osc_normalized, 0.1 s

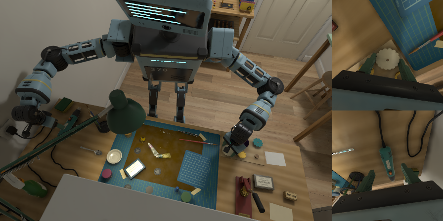R 428 -575 883, -27 5 -96, -19 -98 1, 74. L 455 364 787, 0 0 -100, -84 -55 0, 62. Base. Camera 880 13 1760, -56 -1 -83, -6 100 3

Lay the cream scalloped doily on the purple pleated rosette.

[0.000, 0.000, 0.000, 0.000, 0.000, 0.000, -0.34, -0.001, 0.001, 0.009, 0.000, 0.000, 0.000, -0.08, 0.000, 0.000, 0.000]
